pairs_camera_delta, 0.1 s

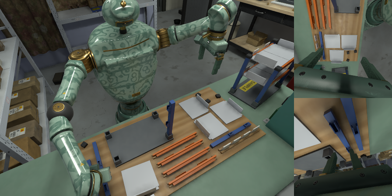R -204 326 696, -8 24 97, -97 21 -13, 36. L 267 -152 700, 3 69 72, -25 -69 68, 110. Base. Camera 813, -5 -70 -71

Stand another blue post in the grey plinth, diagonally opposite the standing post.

R: position x=-33 y=+21 z=-15 rotation rx=-5.2 ry=-5.9 rz=-7.9 | L: position x=+0 y=+0 z=+0 | base forward=+0 left=+0 turn_left=+0.0
